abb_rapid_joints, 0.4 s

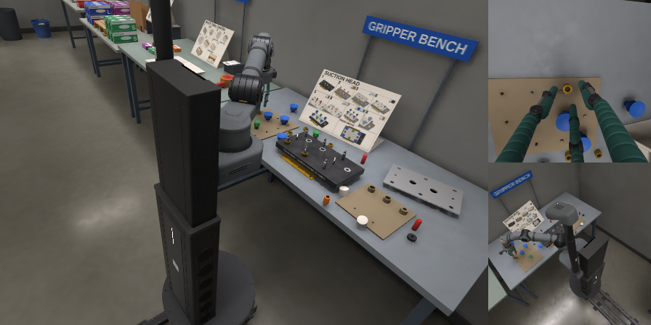R joints -34 -8 69 45 -18 66 71, 604 461 80, 12 11 -99, 73 67 17, 52. Torso joints 784. Base. Camera -408 -629 748, 53 61 -59, 79 -60 8
MoveAbsJ [-34.2,-7.8,68.7,45.1,-18.1,66.4,71.3], vmax, fine, tool0;
g_MoveTo 51.7;
Set_torso [784.3];
Set_base [0.0,0.0,0.0];

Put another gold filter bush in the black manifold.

MoveAbsJ [-34.8,-7.0,72.7,41.3,-17.7,65.3,71.4], vmax, fine, tool0;
Set_base [-0.1,0.0,0.0];
